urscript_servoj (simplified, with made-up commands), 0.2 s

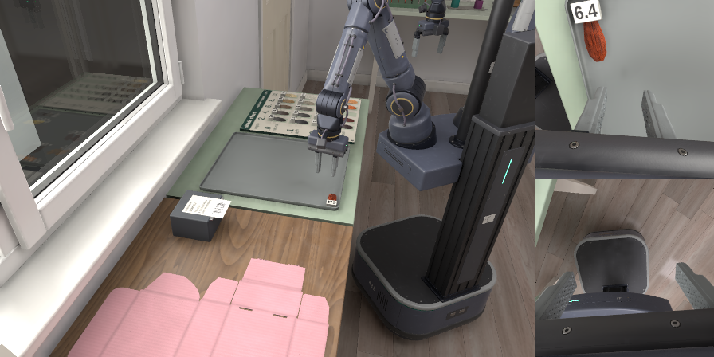R joints -25 11 5 106 -19 74 37, 361 -108 241, 0 0 -100, 0 -100 0, 110. L joints 44 11 -69 119 26 42 5, -20 516 70, 1 -1 -100, 72 69 0, 38. Torso joints 430. Base. Camera -992 1068 815, 77 -29 -58, -35 -94 0
right: servoj([-0.4342, 0.1975, 0.0830, 1.8521, -0.3315, 1.2870, 0.6418])
right: rq_move(0)
left: servoj([0.7687, 0.1868, -1.2022, 2.0696, 0.4586, 0.7341, 0.0952])
left: rq_move(166)
set_torso([0.430])
set_base([0.000, 0.000, 0.0000])

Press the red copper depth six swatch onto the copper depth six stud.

right: servoj([-0.4345, 0.1982, 0.0830, 1.8516, -0.3319, 1.2879, 0.6423])
left: servoj([1.0582, 0.3149, -1.1237, 1.9671, 0.6480, 0.8263, -0.0423])
set_base([0.000, 0.000, 0.0002])
